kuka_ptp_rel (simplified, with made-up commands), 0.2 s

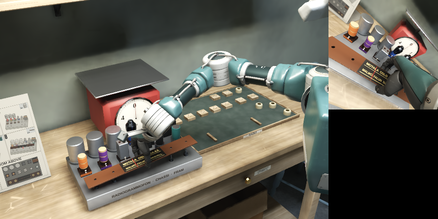R joints 85 29 -96 99 51 -100 114, 571 -87 100, -3 -3 -100, 71 -70 0, 51, tips 15 13 125, 24 79 126, 6 79 125, -10 41 60, -21 41 54. Torso joints 733. Base. Camera 234 736 779, 26 -83 -49, -96 -28 -3

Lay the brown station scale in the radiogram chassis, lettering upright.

GRIP(36.2)
